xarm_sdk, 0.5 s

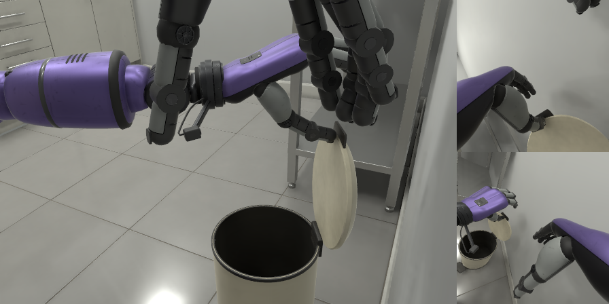R 559 -40 781, 0 0 -100, 100 0 0, 168, tips 26 -18 216, 37 182 218, 7 183 219, -22 184 213, -49 181 180. L 820 179 653, 78 -19 -60, -58 14 -80, 87, tips 27 -26 217, 37 -139 219, 7 -139 220, -22 -140 213, -48 -144 191. Camera 434 -385 932, 23 84 -48, 96 -29 -5
right.set_servo_cartesian([558.7, -39.6, 780.5, -179.9, -0.1, 90.0])
right.set_gripper_position(850)
right.move_thumb(26.1, -18.5, 216.2)
right.move_index(36.9, 182.3, 218.3)
right.move_middle(6.9, 183.1, 219.3)
right.move_ring(-21.9, 183.8, 212.8)
right.move_little(-49.1, 180.7, 180.0)
left.set_servo_cartesian([819.6, 178.5, 652.9, -126.8, -0.1, -103.3])
left.set_gripper_position(441)
left.move_thumb(26.8, -25.7, 217.5)
left.move_index(36.5, -138.7, 219.3)
left.move_middle(7.2, -139.3, 219.6)
left.move_ring(-21.7, -140.1, 212.7)
left.move_little(-48.3, -143.7, 190.9)

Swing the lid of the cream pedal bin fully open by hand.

right.set_servo_cartesian([558.5, -39.5, 780.4, -179.9, -0.1, 90.0])
left.set_servo_cartesian([825.0, 176.6, 652.0, -126.6, -0.1, -103.1])
left.set_gripper_position(451)
left.move_thumb(26.5, -22.8, 217.9)
left.move_index(36.5, -141.2, 219.3)
left.move_middle(7.2, -141.3, 219.5)
left.move_ring(-21.7, -142.0, 212.7)
left.move_little(-48.3, -145.7, 190.9)
